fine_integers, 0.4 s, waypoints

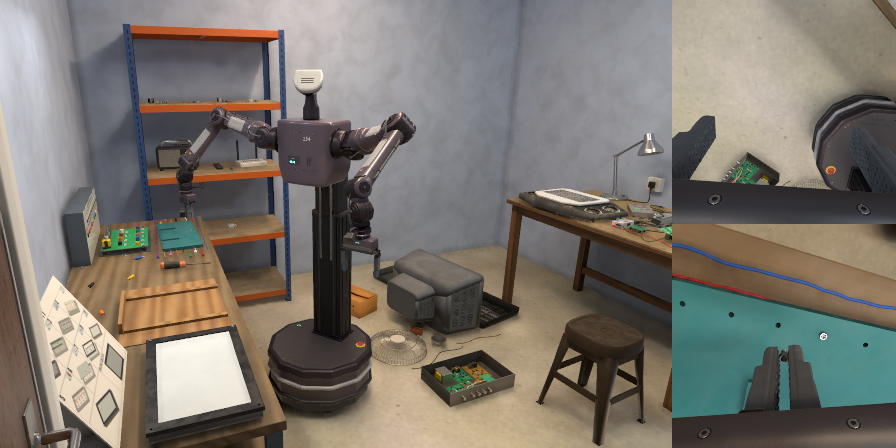R 145 -710 844, 0 1 -100, 29 96 1, 7. L 437 454 899, 0 0 -100, 0 -100 0, 110. Base. Camera 1771 1170 1525, -82 -50 -29, -52 85 0
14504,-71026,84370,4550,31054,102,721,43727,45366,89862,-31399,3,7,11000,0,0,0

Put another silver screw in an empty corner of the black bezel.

14713,-70929,84374,4566,31151,-17,0,43901,45490,89712,-31415,2,34,11000,3529,1535,696
